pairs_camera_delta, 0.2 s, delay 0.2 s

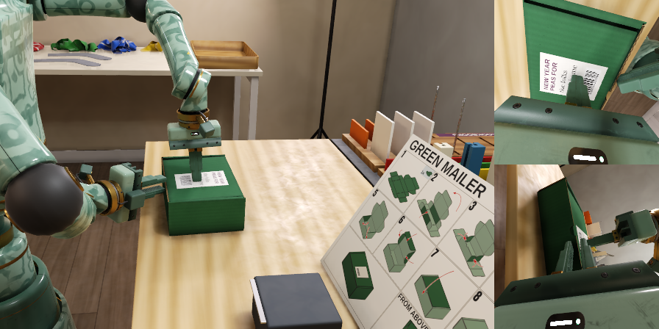R -193 44 1063, 60 -15 78, 21 -92 -34, 15. L -114 25 1092, 1 93 38, -98 9 -18, 0. Base. Camera 542, 4 -92 -39

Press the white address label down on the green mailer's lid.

R: position x=+2 y=-1 z=+1 rotation rx=+0.0 ry=+0.2 rz=-0.1 grip=-1 | L: position x=-33 y=+5 z=-5 rotation rx=-0.2 ry=-0.4 rz=+0.8 | base forward=+0 left=+0 turn_left=+0.0
